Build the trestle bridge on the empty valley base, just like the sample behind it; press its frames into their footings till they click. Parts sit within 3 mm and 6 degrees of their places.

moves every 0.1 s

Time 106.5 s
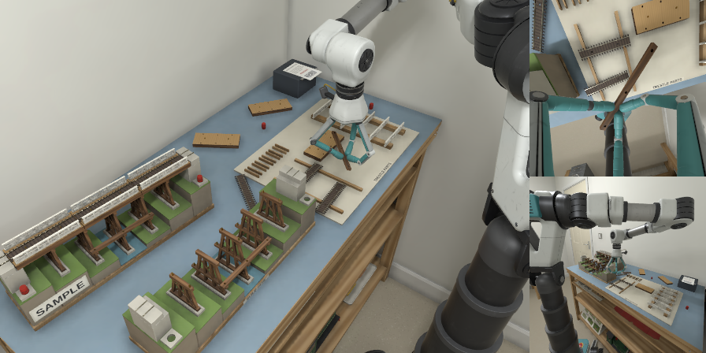C541 R550676461508600502599491514009t500488666i508506667m492506667e598578526

R476482482501475497500
R476482482501475497500
R476482482501475498500
R476482482501475498500
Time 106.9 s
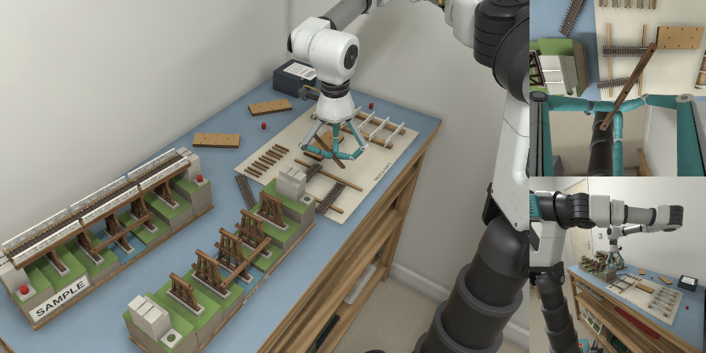C541 R542670456511599505591488541009t500488666i508506667m492506667e585581525

R476483482501475498500e462502490
R476484482502475497500e461501489
R475486481502476497500
R475487481503476498500
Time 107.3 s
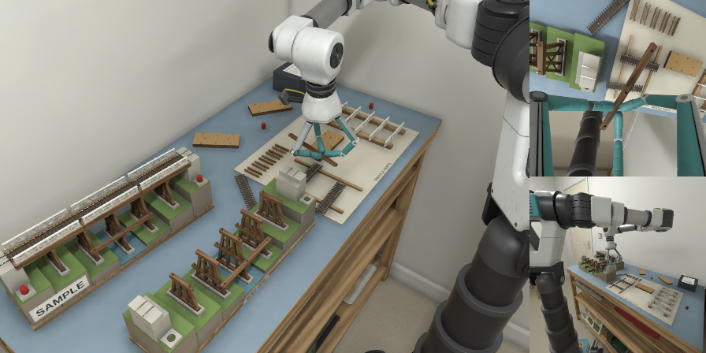C541 R534666451512599510576485563009t500488666i508506667m492506667e571582521

R475489481502476498500
R475490480502475498500
R475491480502475498500
R474493480503475499500
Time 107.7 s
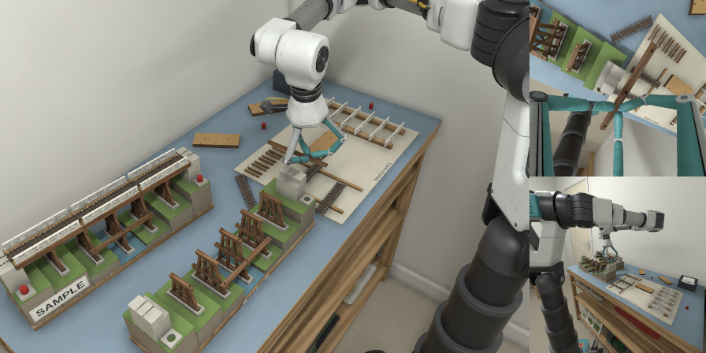C541 R526663446511598515556482581009t500488666i508506667m492506667e558583515

R474494480503475499500
R474495480503475499500
R474495480503475499500
R474496480503475500500
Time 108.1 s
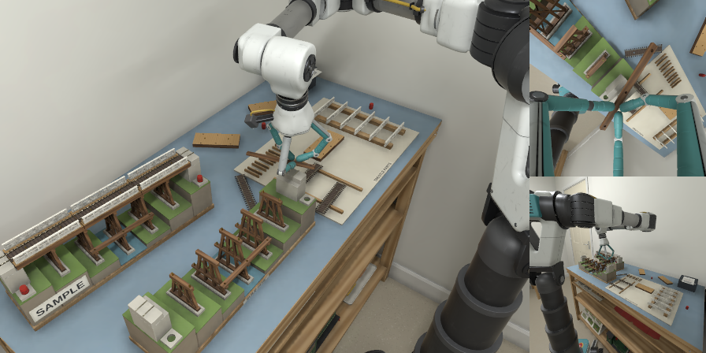C541 R517662440507598521531478592009t500488666i508506667m492506667e547584507

R474496480503475500500
R475497480503475500500
R474497480503476500500
R475497480503476500500
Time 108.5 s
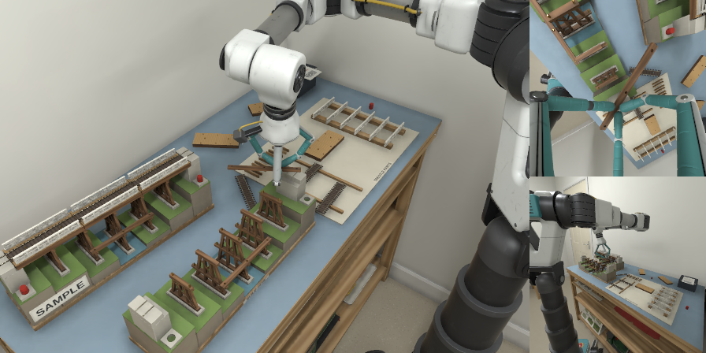C541 R508661435502597525505475597009t500488666i508506667m492506667e538583500

R475497481503475501500
R475498481503475501500
R475498481503475501500
R474499480503475501500e486494485
